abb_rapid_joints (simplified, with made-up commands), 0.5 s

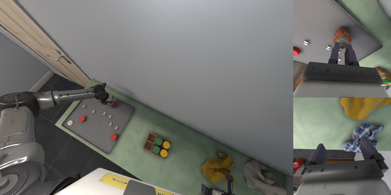R joints -6 91 -82 136 2 -45 88, 50 -400 169, 0 0 -100, 0 -100 0, 94. L joints 47 59 -90 96 60 -57 58, 402 368 104, 0 0 -100, 21 -98 0, 20. Torso joints 580. Base. Head 15 69. Camera 214 14 883, 35 9 -93, 26 -97 0
T_ROB_R: MoveAbsJ [-5.8,91.0,-82.3,136.3,2.5,-45.3,88.4], v10, fine, tool0;
T_ROB_R: g_MoveTo 94.0;
T_ROB_L: MoveAbsJ [46.5,59.3,-89.7,96.4,60.3,-56.9,58.4], v10, fine, tool0;
T_ROB_L: g_MoveTo 19.6;
Set_torso [580.1];
Set_base [0.0,0.0,0.0];
Set_head [15.0,68.7];

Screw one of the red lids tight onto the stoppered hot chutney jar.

T_ROB_L: MoveAbsJ [40.1,71.6,-87.9,102.3,60.6,-50.7,70.6], v300, fine, tool0;
Set_base [0.0,-0.1,0.0];
Set_head [15.1,68.7];
